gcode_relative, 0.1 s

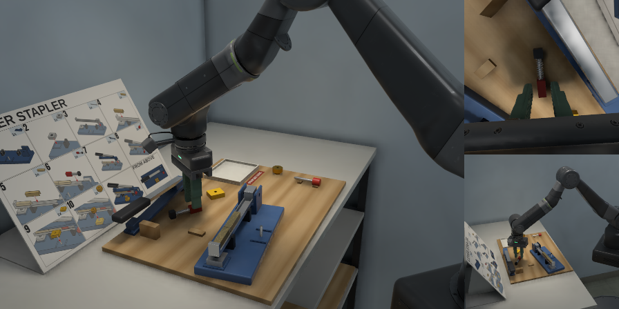R 544 372 884, 0 0 -100, 98 19 0, 26. Base. Camera -324 558 1349, 88 -28 -38, -31 -95 -1

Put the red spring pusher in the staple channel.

G91 G1 X-0.6 Y0.1 Z-2.8
